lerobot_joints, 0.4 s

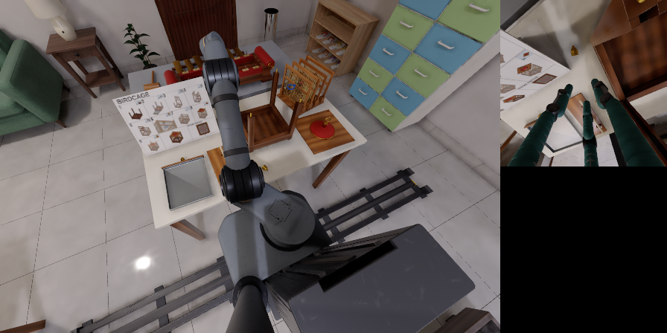R joints -31 42 54 53 -25 88 132, 670 -11 176, -1 0 -100, 20 -98 -1, 46. Torso joints 706. Base. Camera 0 142 803, 45 -20 -87, -41 -91 0
{"j1.pos": -30.6, "j2.pos": 41.6, "j3.pos": 53.9, "j4.pos": 53.0, "j5.pos": -25.5, "j6.pos": 87.6, "j7.pos": 131.6, "grip.pos": 36, "t1.pos": 706.1, "forward.pos": 0.0, "left.pos": 0.0, "turn_left.pos": 0.0}

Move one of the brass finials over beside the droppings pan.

{"j1.pos": -14.6, "j2.pos": 21.0, "j3.pos": 64.9, "j4.pos": 33.8, "j5.pos": -29.7, "j6.pos": 98.1, "j7.pos": 131.9, "grip.pos": 36, "t1.pos": 706.0, "forward.pos": 0.0, "left.pos": -0.3, "turn_left.pos": 0.0}
